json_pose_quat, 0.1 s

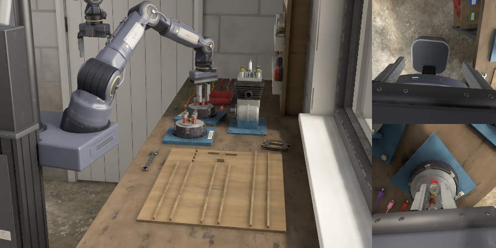R 595 -389 96, 1 0 -100, -75 66 -1, 25. L 377 -20 291, 0 0 -100, 0 -100 0, 110. Base. Camera -1390 -1011 668, 90 31 -31, 33 -94 0
{"right": {"position": [0.595, -0.389, 0.096], "rotation": [0.002, -0.414, 0.910, -0.003], "gripper": 0.025}, "left": {"position": [0.377, -0.020, 0.291], "rotation": [0.001, -1.000, 0.000, 0.001], "gripper": 0.110}, "base": [0.000, 0.000, 0.000]}

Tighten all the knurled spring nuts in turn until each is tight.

{"right": {"gripper": 0.000}, "left": {"rotation": [0.000, -1.000, 0.000, 0.000]}}
